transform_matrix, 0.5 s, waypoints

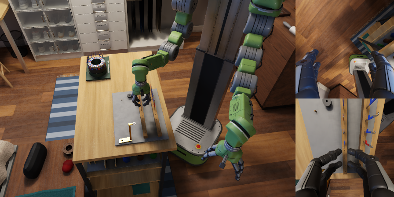R 513 -170 956, 0 0 -100, -69 72 1, 14, tips 18 -15 147, 18 15 146, -18 14 147, -18 -15 146. L 655 347 1037, 0 0 -100, 0 -100 0, 126, tips 18 74 147, 18 -74 147, -18 -74 147, -18 74 147. Base. Camera 1185 342 1908, -55 -39 -74, -57 82 0
right matrix: -0.722 -0.692 -0.004 0.513 -0.692 0.722 0.004 -0.170 0.000 0.005 -1.000 0.956; gripper: 0.014; thumb: 0.018 -0.015 0.147; index: 0.018 0.015 0.146; middle: -0.018 0.014 0.147; ring: -0.018 -0.015 0.146
left matrix: 1.000 0.000 0.000 0.655 0.000 -1.000 0.000 0.347 0.000 0.000 -1.000 1.037; gripper: 0.126; thumb: 0.018 0.074 0.147; index: 0.018 -0.074 0.147; middle: -0.018 -0.074 0.147; ring: -0.018 0.074 0.147
base: 0.000 0.000 0.000

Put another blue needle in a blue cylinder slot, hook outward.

right matrix: -0.721 -0.692 -0.003 0.511 -0.692 0.721 0.004 -0.171 0.000 0.005 -1.000 0.923; gripper: 0.010; thumb: 0.018 -0.012 0.147; index: 0.018 0.013 0.146; middle: -0.018 0.011 0.147; ring: -0.018 -0.014 0.146
left matrix: 1.000 0.000 -0.002 0.655 0.000 -1.000 0.002 0.347 -0.002 -0.002 -1.000 1.038
